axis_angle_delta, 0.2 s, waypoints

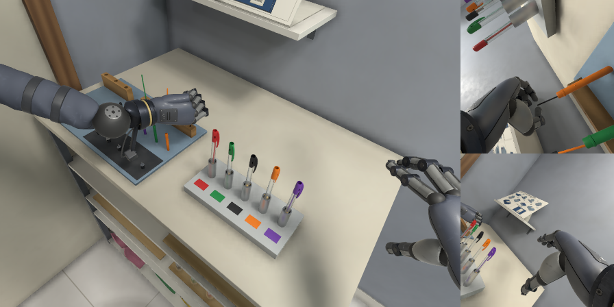R 537 -257 240, 54 48 -68, 51 46 73, 96, tips 15 -12 123, 21 106 124, 4 106 125, -13 107 122, -28 104 102. L 641 228 119, 91 36 -19, -37 93 0, 5, tips 18 -33 107, 18 -62 108, 7 -43 74, -10 -40 66, -21 -39 59. Base. Camera 214 -182 553, 58 38 -72, 61 -79 8

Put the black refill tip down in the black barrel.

right position: 0.0 0.0 0.0; rotation: 0.30 -0.95 0.12 0.1; thumb: 0.0 0.0 0.0; index: 0.0 0.0 0.0; middle: 0.0 0.0 0.0; ring: 0.0 0.0 0.0; little: 0.0 0.0 0.0
left position: 0.0 0.0 0.0; gripper: 0.0; thumb: 0.0 -0.4 0.0; index: 0.1 0.5 0.0; middle: 0.0 0.0 0.0; ring: 0.0 0.0 0.0; little: 0.0 0.0 0.0
base: 0.0 0.0 0.0
